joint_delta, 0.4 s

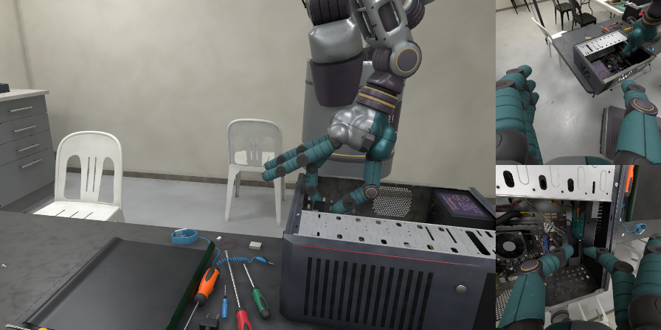R joints 51 42 22 134 79 -51 21, 345 -481 149, -16 -30 -94, -71 -63 32, 22, tips 0 -26 232, 37 158 212, 0 24 234, -37 165 206. L joints 8 37 -4 121 71 43 -64, 621 -3 386, 20 -82 -54, -97 -23 -1, 202, tips 0 120 232, 37 -117 234, 0 -117 234, -37 -117 234. Torso joints 240. Camera 852 -1088 489, -77 56 -31, 58 81 2

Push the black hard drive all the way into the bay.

R502497498488508505483501t500500500i500504496m500500500r500500500
